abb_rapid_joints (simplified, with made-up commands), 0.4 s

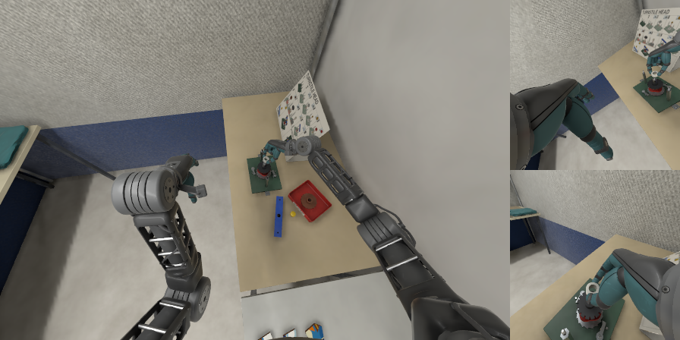R joints 33 26 -34 75 64 -54 4, 621 -124 163, -16 46 -88, 94 33 0, 11, tips 15 28 124, 15 63 126, 7 44 63, -10 42 56. L joints 16 -10 -15 134 -16 -115 3, 451 140 380, 0 0 -100, -100 0 0, 96, tips 15 12 123, 21 -106 124, 4 -106 125, -13 -107 122. Torso joints 552. Base. Head -9 63. Camera 223 -9 847, 45 -7 -89, -15 -99 0
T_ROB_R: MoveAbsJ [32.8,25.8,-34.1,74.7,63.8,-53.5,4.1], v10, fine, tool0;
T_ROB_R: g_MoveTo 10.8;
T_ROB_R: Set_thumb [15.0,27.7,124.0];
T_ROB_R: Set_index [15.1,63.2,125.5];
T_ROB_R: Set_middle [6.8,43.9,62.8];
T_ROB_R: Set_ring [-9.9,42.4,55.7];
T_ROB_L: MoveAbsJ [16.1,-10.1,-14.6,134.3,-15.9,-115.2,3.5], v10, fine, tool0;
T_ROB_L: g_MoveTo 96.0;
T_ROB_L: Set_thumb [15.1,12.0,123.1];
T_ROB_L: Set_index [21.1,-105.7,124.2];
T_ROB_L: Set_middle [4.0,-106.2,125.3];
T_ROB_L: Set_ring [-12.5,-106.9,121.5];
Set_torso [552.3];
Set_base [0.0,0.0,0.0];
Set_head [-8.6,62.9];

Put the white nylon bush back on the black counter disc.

T_ROB_R: MoveAbsJ [32.8,24.5,-34.5,72.3,63.7,-52.2,2.7], v40, fine, tool0;
T_ROB_R: g_MoveTo 0.0;
T_ROB_R: Set_thumb [16.1,42.2,119.8];
T_ROB_R: Set_index [17.1,49.5,120.7];
T_ROB_R: Set_middle [6.7,43.9,62.8];
T_ROB_R: Set_ring [-9.8,42.5,55.6];
Set_head [-8.6,62.8];
